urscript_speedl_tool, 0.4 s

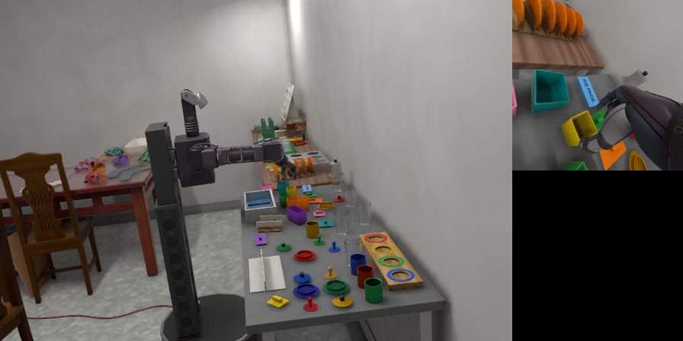R 95 650 2209, -1 100 0, 84 1 54, 39, tips 13 4 105, 13 74 105, 5 36 62, -8 34 56, -18 33 50. Base. Camera 752, -3 25 97, 99 11 0

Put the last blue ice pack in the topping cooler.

speedl(in_tool([0.055, 0.219, 0.041, -0.01, -0.02, 1.07]), a=5)
rq_move(133)
set_thumb([0.000, 0.000, 0.000])
set_index([0.000, 0.000, 0.000])
set_middle([0.000, 0.000, 0.000])
set_ring([0.000, 0.000, 0.000])
set_little([0.000, 0.000, 0.000])
set_base([0.000, 0.000, 0.000])
